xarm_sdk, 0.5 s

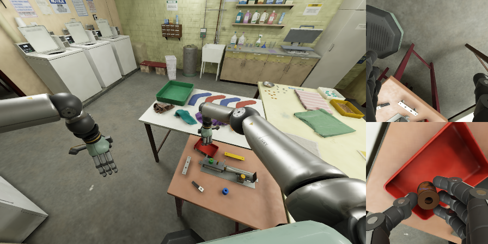R 661 -257 936, -7 -1 -100, -99 -13 7, 25, tips 0 -21 145, 23 17 146, 0 22 148, -23 15 146. L 497 285 1132, 1 -1 -100, 97 26 1, 126, tips 0 76 145, 23 -74 147, 0 -74 147, -23 -74 147. Base. Camera 139 -11 1655, 72 -12 -69, -16 -99 0
right.set_servo_cartesian([661.0, -256.8, 936.4, 176.1, 0.0, -82.6])
right.set_gripper_position(167)
right.move_thumb(0.0, -20.6, 144.9)
right.move_index(23.0, 16.9, 146.0)
right.move_middle(0.0, 21.9, 147.8)
right.move_ring(-23.0, 14.8, 146.0)
left.set_servo_cartesian([496.7, 285.1, 1131.8, 179.6, 0.5, 104.9])
left.set_gripper_position(850)
left.move_thumb(0.0, 75.7, 144.9)
left.move_index(23.0, -74.1, 146.5)
left.move_middle(0.0, -74.1, 146.5)
left.move_ring(-23.0, -74.1, 146.5)
base.move(0.0, 0.0, 0.0)

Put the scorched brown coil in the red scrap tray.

right.set_servo_cartesian([662.5, -258.4, 923.5, 176.4, 0.0, -82.9])
right.set_gripper_position(65)
right.move_thumb(0.0, -15.7, 144.0)
right.move_index(23.0, 16.8, 146.1)
right.move_middle(0.0, 14.1, 145.3)
right.move_ring(-23.0, 14.5, 146.1)
left.set_servo_cartesian([497.2, 284.0, 1132.1, 179.6, 0.4, 104.9])
